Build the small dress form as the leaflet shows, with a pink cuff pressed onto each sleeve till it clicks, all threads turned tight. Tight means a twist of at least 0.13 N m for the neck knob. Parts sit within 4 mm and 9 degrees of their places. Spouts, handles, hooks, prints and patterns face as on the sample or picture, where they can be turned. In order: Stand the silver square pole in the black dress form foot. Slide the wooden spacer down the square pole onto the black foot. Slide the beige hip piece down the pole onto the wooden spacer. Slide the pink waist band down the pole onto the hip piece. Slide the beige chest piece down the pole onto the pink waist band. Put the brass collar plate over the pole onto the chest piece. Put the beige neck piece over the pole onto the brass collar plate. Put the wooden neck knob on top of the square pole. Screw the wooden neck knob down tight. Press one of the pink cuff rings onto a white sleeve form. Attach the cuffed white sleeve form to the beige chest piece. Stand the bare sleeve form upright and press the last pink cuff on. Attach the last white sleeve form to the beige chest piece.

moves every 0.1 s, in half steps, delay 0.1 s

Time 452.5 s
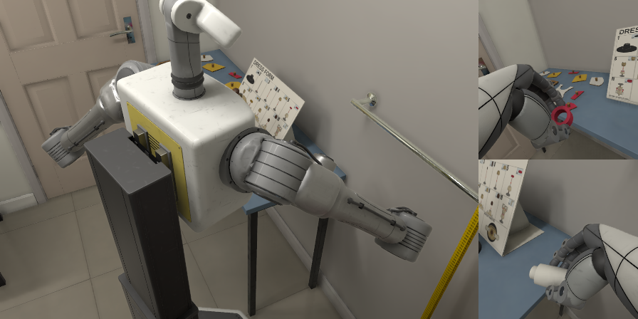C540 R550741526459586531559499581028t515527634i527571635m507572635r489547560e592682410 L415723621546586522485532406028t515470633i524426635m507426635r489454560e363689502

R467514527500462500500t498526492 Lt499482495
R467514527500462500500t498526492 Lt499482495i500509498
R468514528501462502500t498526492 Lt499482495
R466514529501462502500t498526492 Lt499482495i499509498
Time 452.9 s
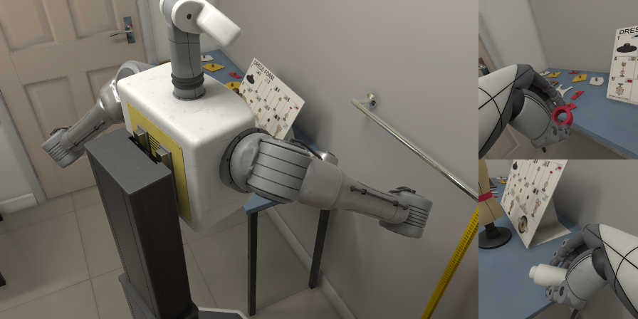C540 R543745531452586519535499594028t515527634i527571635m507572635r489547560e594675422 L415723621546586522485532406028t515470634i525426635m507426635r489454560e363689502

R468514528500462500500t498526492 Lt499482495
R467514527500462500500t498526492 Lt499482495
R467514527500462500500t498526492 Lt499482495
R465514528502462499500t498526492 Lt499482495
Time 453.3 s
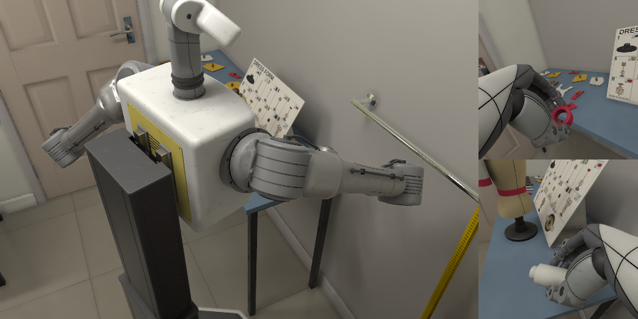C540 R537748536448585507511499599028t515527634i527571635m507572635r489547560e593667435 L415723621546586522485532406028t515470634i525426635m507426635r489454560e363689502

R466514529502462499500t498526492 Lt499482495m500508497
R467514527500462500500t498526492 Lt499482495
R470520525500466500500t498526492 Lt499482495
R471530522500470500500t498526492e430502574 Lt499482495
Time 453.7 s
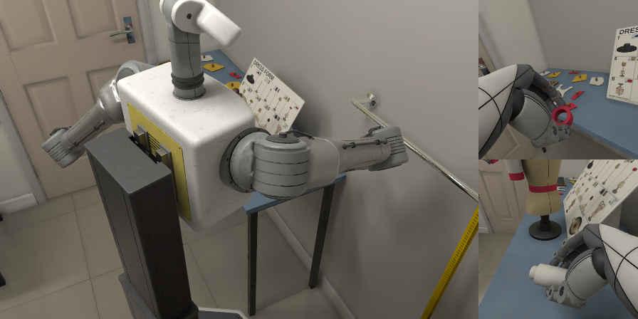C540 R528752542448585491479498598028t515527634i527571635m507572635r489547560e582655461 L415723621546586522485532406028t515470634i525426635m507426635r489454560e363689502

R480532514500478500500t498526492 Lt499482495
R490530503t498526492 Lt499482495
R498520497t498526492 Lt499482495
Rt498526492 Lt499482495
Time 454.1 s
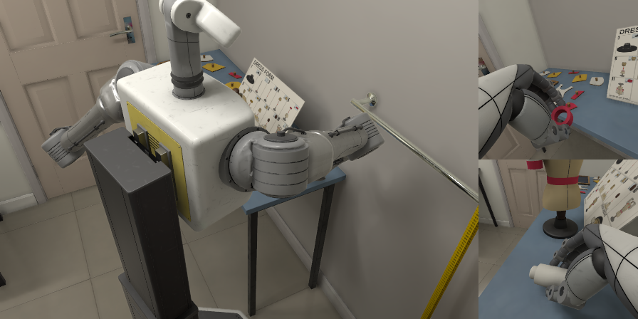C540 R525758545450585484467498594028t515527634i527571635m507572635r489547560e574659467 L415723621546586522485532406028t515470634i525426635m507426635r489454560e363689501

Rt498526492 Lt499482495
R499498498t498526492 Lt499482495
Rt498526492 Lt499482495
R499506498t498526492 Lt499482495
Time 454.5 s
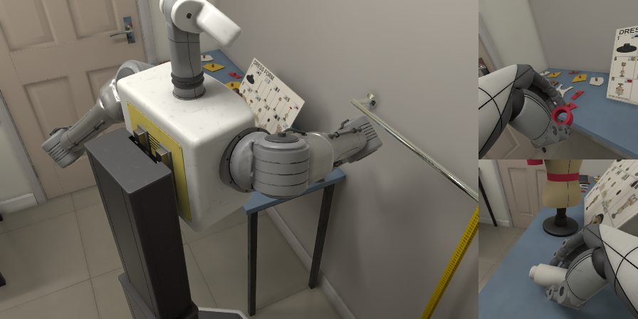C540 R525760545450585484467498594028t515527634i527571635m507572635r489547560e574660467 L415723621546586522485532406028t515470634i525426635m507426635r489454560e363689502

R499516498t498526492 Lt499482495
R497524499500498500500t498526492 Lt499482495
R498530501499498498500t498526492e467534508 Lt499482495
R497526502499498498500t498526492e470536501 Lt499482495
